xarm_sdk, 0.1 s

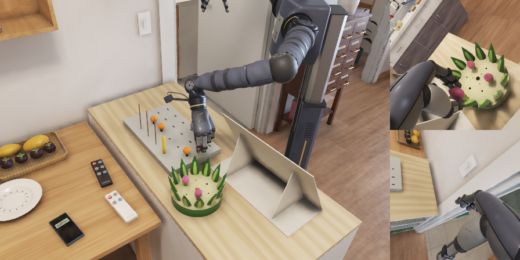R 402 -181 455, 0 0 -100, 100 0 0, 96, tips 15 -12 123, 21 106 124, 4 106 125, -13 107 122, -28 104 102. L 441 553 185, -2 -2 -100, 33 -94 1, 20, tips 15 -30 124, 24 -64 125, 7 -66 125, -10 -40 62, -21 -39 56. Base. Camera 412 1485 959, 4 -80 -60, -100 -6 2
right.set_servo_cartesian([402.3, -180.7, 455.2, -180.0, 0.0, 90.0])
right.set_gripper_position(850)
right.move_thumb(14.9, -12.0, 123.1)
right.move_index(21.1, 105.7, 124.2)
right.move_middle(4.0, 106.2, 125.3)
right.move_ring(-12.5, 106.7, 121.6)
right.move_little(-28.2, 104.4, 102.2)
left.set_servo_cartesian([441.1, 553.4, 185.2, 179.2, 1.6, 19.5])
left.set_gripper_position(178)
left.move_thumb(15.0, -29.9, 124.1)
left.move_index(23.6, -64.2, 125.4)
left.move_middle(6.5, -65.8, 125.4)
left.move_ring(-9.7, -40.3, 61.8)
left.move_little(-21.3, -39.2, 56.3)
base.move(0.0, 0.0, 0.0)

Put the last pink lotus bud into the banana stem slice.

right.set_servo_cartesian([402.2, -181.0, 455.2, -180.0, 0.0, 90.0])
left.set_servo_cartesian([412.6, 594.8, 165.8, 179.3, 1.6, 26.4])
left.set_gripper_position(47)
left.move_thumb(15.1, -34.3, 123.0)
left.move_index(23.2, -61.9, 124.7)
left.move_middle(6.5, -63.9, 124.6)
left.move_ring(-9.8, -40.4, 61.6)
left.move_little(-21.1, -39.1, 56.9)
